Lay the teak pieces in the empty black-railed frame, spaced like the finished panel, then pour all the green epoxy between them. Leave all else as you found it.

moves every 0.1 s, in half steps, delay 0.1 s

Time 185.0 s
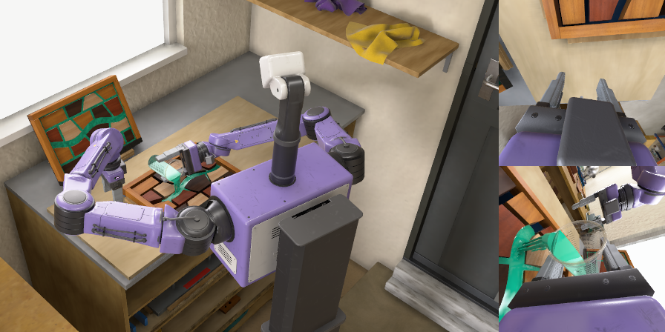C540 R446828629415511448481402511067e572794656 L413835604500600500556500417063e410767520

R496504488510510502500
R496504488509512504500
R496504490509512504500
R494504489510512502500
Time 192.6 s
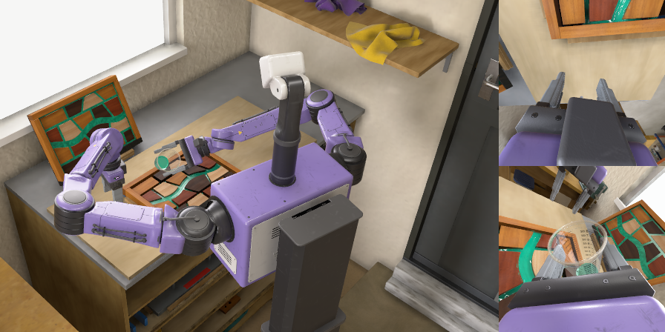C540 R447826637409529471460430558067e575777659 L413835604500600500556500417063e410767520

R557494568482508491500
R560494571482508491500
R563492574480508490500
R562492572480508490500
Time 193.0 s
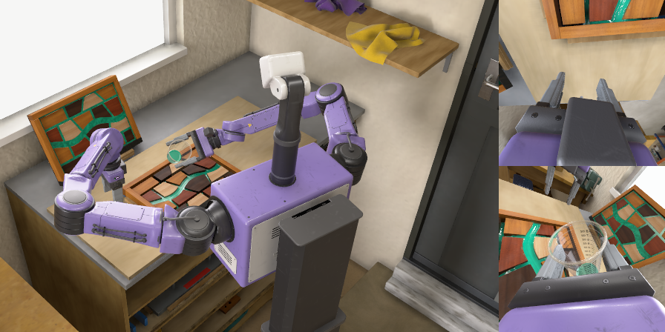C540 R456825647409530472459438567067e582770659 L413835604500600500556500417063e410767520

R546494553
R526496532
hold
hold
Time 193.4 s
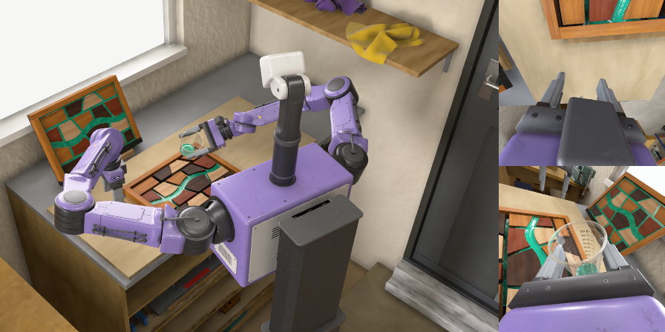C540 R463824656409531472459444572067e586766659 L413835604500600500556500417063e410767520

hold
hold
R523500524493502495500
R545500550486506492500
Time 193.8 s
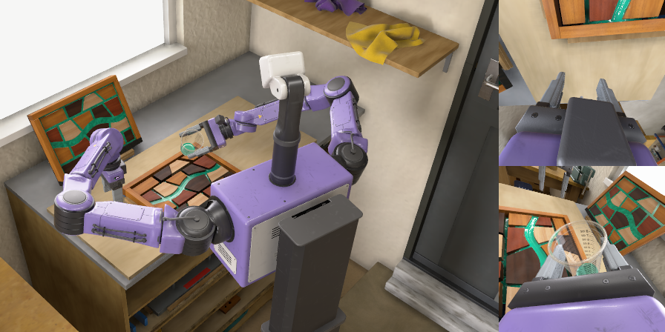C540 R463824656409532472459444572067e586766659 L413835604500600500556500417063e410767520

R565502575480508490500
R570502584477510489500
R573506587477510487500
R573508587477510487500
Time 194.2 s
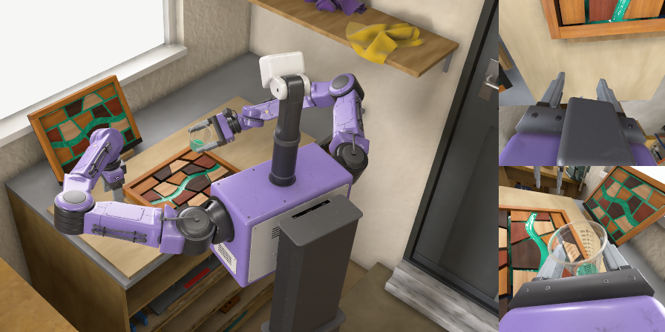C540 R473824667410533473459455579067e591762658 L413835604500600500556500417063e410767520

R572510585479508487500
R572512585478510489500
R571518582478510489500
R569524581478510489500
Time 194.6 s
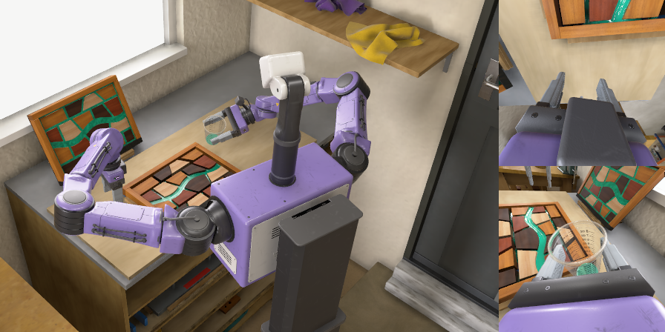C540 R484826680411536473461468586067e594761657 L413835604500600500556500417063e410767520

R566530578481508488500
R565536575481508488500
R560534571481508488500
R557530568482508491500
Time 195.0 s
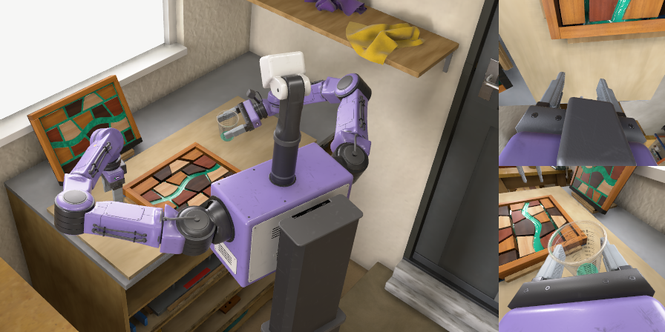C540 R495830693412539473464480591067e594764658 L413835604500600500556500417063e410767520

R555524563484508491500
R550516559486506492500
R546510553486506492500
R541506549488506493500
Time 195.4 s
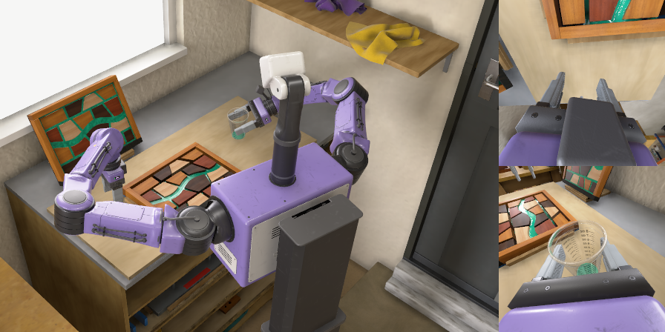C540 R504834703413540473467490594067e592768659 L413835604500600500556500417063e410767520

R537504543490506494500
R533504537491504494500
R527504530493504495500
R521504523493502497500
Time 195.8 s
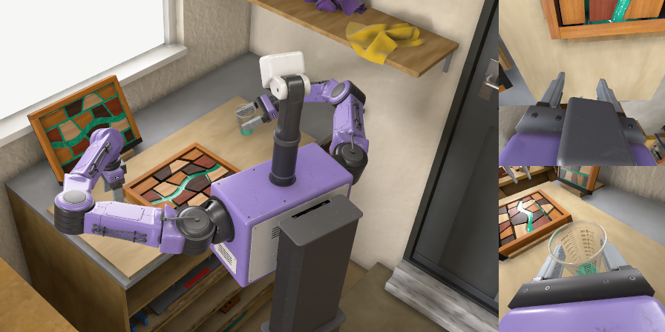C540 R510835710413542473469497595067e590772659 L413835604500600500556500417063e410767520

R513504516
R507508509
R503514503
R502520501
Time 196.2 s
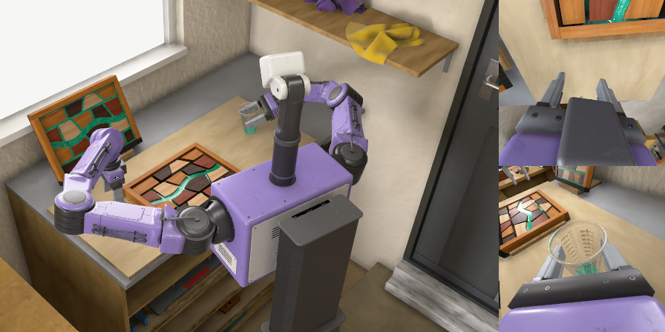C540 R512836712413542473470500595067e589774659 L413835604500600500556500417063e410767520

R500520500
R500516500
hold
hold
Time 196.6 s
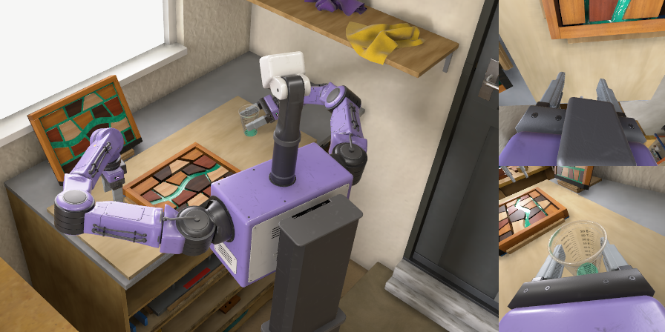C540 R512838713413542473470500595068e588776659 L413835604500600500556500417063e410767520

hold
hold
hold
R498504499501500498513
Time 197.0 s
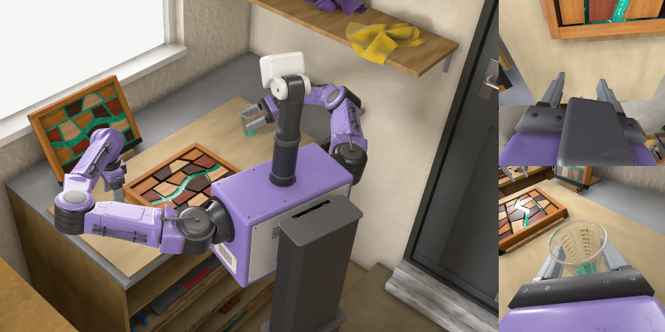C540 R512839713413542473470500595067e588776659 L413835604500600500556500417063e410767520

hold
hold
hold
R503498499
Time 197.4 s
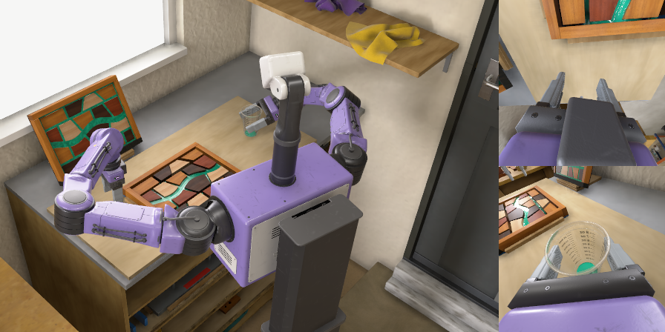C540 R512839713414543473470500595080e588776659 L413835604500600500556500417063e410767520

R510496502
R525494508
R548488515
R568480523
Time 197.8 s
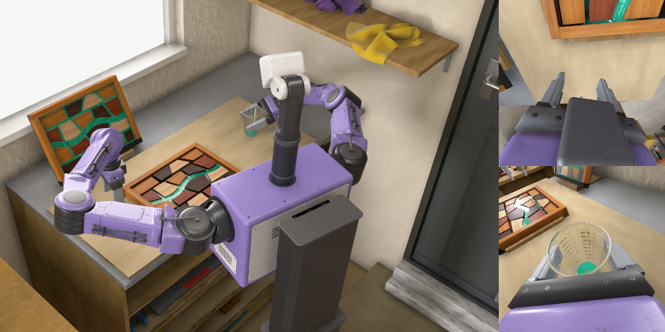C540 R514839713414543473470500595080e590776659 L413835604500600500556500417063e410767520

R584468527
R590456529
R586442528
R575434523
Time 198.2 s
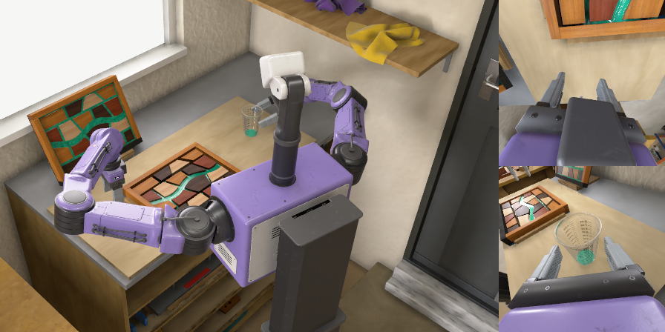C540 R527834717414543473470500595080e596774659 L413835604500600500556500417063e410767520

R556436516
R539448511
R521466506
hold
